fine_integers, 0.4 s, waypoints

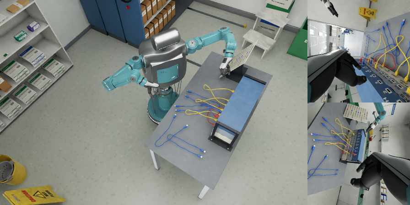R 473 -200 1242, 65 0 -76, 1 100 0, 14, tips 16 26 124, 15 68 125, 6 43 74. L 422 388 1159, 53 20 -82, -35 94 0, 14, tips 15 -26 124, 15 -67 126, 7 -44 74. Base. Camera 1287 -369 2526, -52 9 -85, 31 95 -9
47319,-20006,124220,105,24313,5,1441,1564,2610,12427,1492,6794,12504,635,4308,7401,42220,38764,115895,-4527,25013,1394,1425,1523,-2644,12437,1509,-6730,12557,667,-4409,7424,0,0,0

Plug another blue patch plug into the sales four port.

47334,-19992,124211,105,24314,1,1423,1552,2622,12426,1474,6745,12498,628,4324,7430,39246,35006,111530,1220,25542,-410,1420,1511,-2657,12437,1581,-6789,12550,664,-4416,7442,1,11,0
